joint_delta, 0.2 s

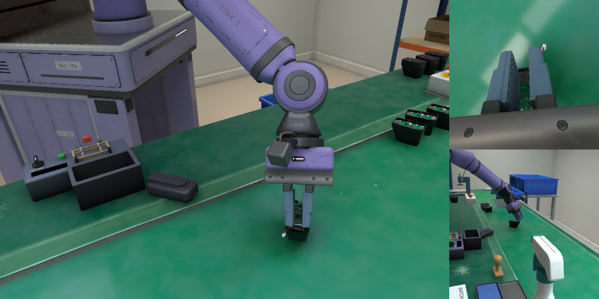R joints 53 81 30 52 -76 44 -89, 857 -701 58, 8 -52 -85, -100 -4 -7, 13. Camera 878 -1100 413, -26 82 -51, 96 28 -5

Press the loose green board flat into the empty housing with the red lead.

R494504495490504516506494
